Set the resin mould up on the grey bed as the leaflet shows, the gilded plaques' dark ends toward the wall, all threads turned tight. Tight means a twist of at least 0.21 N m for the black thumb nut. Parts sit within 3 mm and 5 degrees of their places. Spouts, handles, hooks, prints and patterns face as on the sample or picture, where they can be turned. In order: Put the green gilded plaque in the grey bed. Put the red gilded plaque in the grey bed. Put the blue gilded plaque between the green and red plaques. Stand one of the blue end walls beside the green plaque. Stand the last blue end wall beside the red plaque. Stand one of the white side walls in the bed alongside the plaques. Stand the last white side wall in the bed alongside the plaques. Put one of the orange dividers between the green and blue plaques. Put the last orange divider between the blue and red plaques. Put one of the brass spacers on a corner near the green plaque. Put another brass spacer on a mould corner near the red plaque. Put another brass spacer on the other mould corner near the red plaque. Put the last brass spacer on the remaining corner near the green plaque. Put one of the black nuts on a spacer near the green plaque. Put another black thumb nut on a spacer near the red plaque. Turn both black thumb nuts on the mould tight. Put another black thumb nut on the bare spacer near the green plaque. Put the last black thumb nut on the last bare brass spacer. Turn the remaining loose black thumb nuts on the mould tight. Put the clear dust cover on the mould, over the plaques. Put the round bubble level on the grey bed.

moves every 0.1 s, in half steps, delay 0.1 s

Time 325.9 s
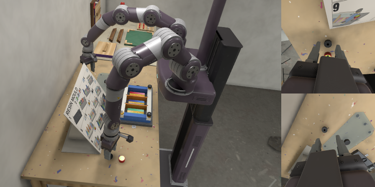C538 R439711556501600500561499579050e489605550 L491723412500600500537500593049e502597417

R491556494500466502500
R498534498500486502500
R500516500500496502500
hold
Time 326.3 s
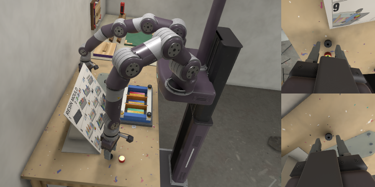C538 R436724554501600500537500593050e489621549 L491723412500600500537500593049e502597417

hold
hold
L502500500500490500500
R504498501500498500500 L502502502500480500500
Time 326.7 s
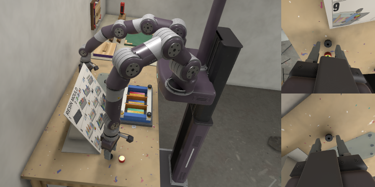C538 R436724554500600500536500593050e489622549 L491723412500600500536500593049e502597417

R506502501500494500500e502504500 L502506502500468500500e503510505
R508510502500492500500 L502510502500458502500
R508520502500492500500 L502512500498464502500
R506526501500492502500 L500516500500478500500
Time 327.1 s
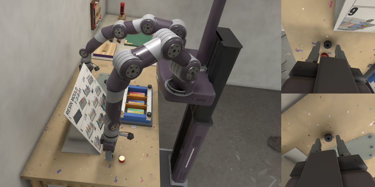C538 R437726555500600500532500595050e489622549 L491725412499600500511500599049e502599417

R504526501 L502522500
R502518500500500500460 L502522500500498500460
R502508498500500500460 L502514500500500500460
R502500500500500500460 L502502500500500502460
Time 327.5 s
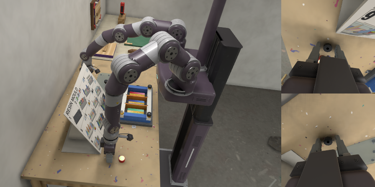C538 R437731555500600500530500595032e490628549 L491730412500600500504500600032e501603417

R504498501500500500490e502506500 L502498500500500502490e509502506
R504498501500500500490e502504500 L502496500500500500490e507502506
R502488500500500500490e500492500 L502488500500500500490
R502478500500498500500e496476499 L500476500500498500500
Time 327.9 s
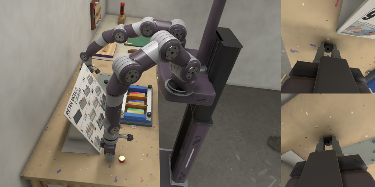C538 R437731554500600500530500595026e490628549 L491730412500600500504500600025e502604417

R506470501500486500500 L497468493500486500500
R512468503500474500500 L491462484500470500500
R523458505500458500500 L480452467500454500500
R535450508500442500500 L472444451500442500500
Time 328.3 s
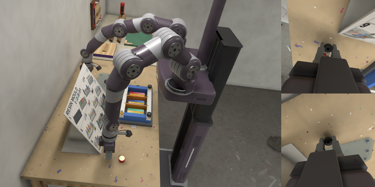C538 R438725555500600500516500599026e489621549 L489723409500600500488500599025e503598416

R549444509500432498500 L464438439500432500500
R557440510500428498500 L459436432500428500500
R559438513500428498500 L458438430502428500500
R559440513500428498500 L457440432502430500500
